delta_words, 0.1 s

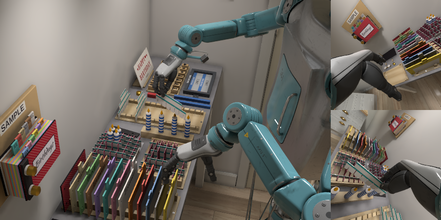R 18 818 1276, -12 99 -7, -74 -14 -66, 0, tips 15 40 124, 24 52 125, 7 53 125. L 87 749 777, 0 100 0, 100 0 0, 96, tips 15 12 123, 21 -106 124, 4 -106 125. Base. Camera 1016, 2 57 82, 100 -3 0

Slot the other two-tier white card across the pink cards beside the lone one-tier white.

R left 5 near 43 ccw 9t501509497i499495498m499495498 L right 0
